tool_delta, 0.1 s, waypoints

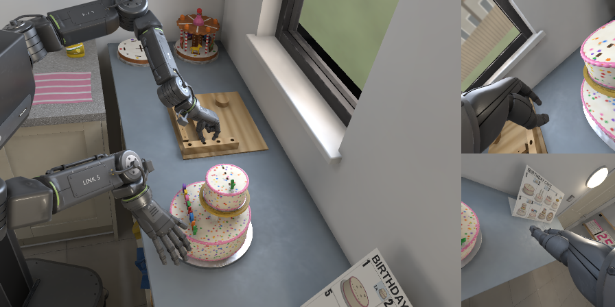R -64 778 552, 0 100 0, 84 0 -54, 26, tips 58 74 72, 27 109 92, 5 116 97, -17 109 93, -38 93 80. L 32 806 957, 8 100 1, -95 8 -29, 10, tips 13 -23 105, 13 -56 105, 5 -36 62, -8 -34 55, -18 -33 50. Base. Camera 1909, 8 67 74, 99 -12 0

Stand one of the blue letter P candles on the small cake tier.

R500500500500500500499i500500500m500499501r500500500l500499500 L453503514503499500501t500500500i500500500m500500500r500500499l500500500 B500500500
